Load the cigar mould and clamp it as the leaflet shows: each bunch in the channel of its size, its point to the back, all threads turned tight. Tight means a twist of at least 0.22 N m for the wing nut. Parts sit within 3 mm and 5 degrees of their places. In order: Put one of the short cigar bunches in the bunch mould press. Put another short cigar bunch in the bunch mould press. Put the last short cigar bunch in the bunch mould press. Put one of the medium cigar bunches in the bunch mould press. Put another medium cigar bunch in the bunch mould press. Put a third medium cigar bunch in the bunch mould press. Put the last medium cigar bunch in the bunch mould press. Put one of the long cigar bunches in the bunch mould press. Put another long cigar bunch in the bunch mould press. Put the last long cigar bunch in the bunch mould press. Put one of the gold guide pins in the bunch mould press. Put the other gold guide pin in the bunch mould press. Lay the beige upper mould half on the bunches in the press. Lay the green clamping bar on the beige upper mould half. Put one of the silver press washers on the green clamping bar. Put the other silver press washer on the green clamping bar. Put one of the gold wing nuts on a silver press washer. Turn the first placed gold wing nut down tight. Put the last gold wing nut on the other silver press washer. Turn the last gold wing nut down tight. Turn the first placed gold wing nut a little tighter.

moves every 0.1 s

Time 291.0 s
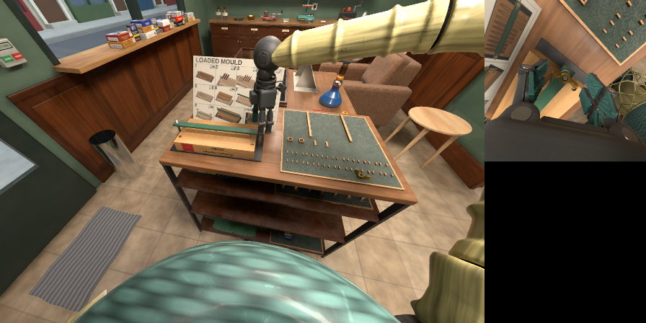C548 R513592384500600500530500405068e613508323

R500500499499447499460
R500500500500448499460
R499500500500449500460
R500501499500455500472
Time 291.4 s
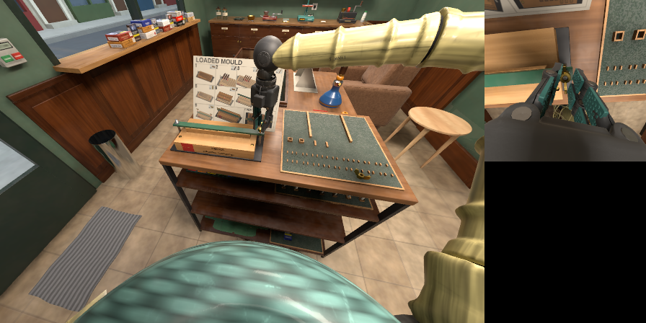C548 R513592384500600500590500456013e617517326

R500501500500475500500
hold
R500501500500499500500
hold
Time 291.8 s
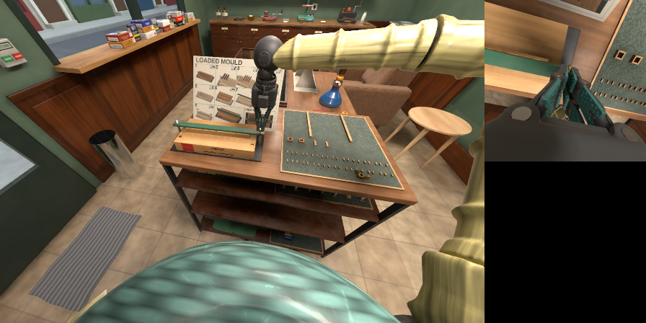C548 R513592384500600500597500477004e618520327

hold
hold
R500501500500522500500
R500501500500544500500
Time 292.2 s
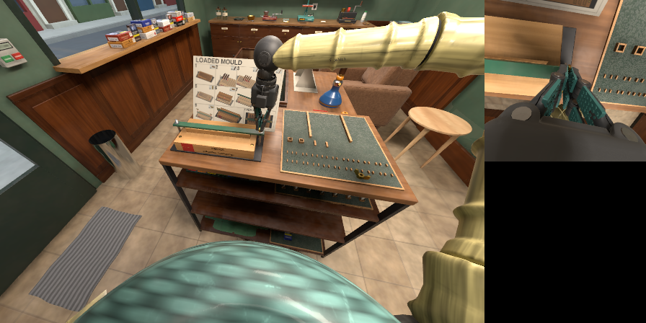C548 R513592384499600500590501456004e618518327

R500501500500552499500
R500501500500553500500
R500501500500554500500
R500501500500554500500e487475491
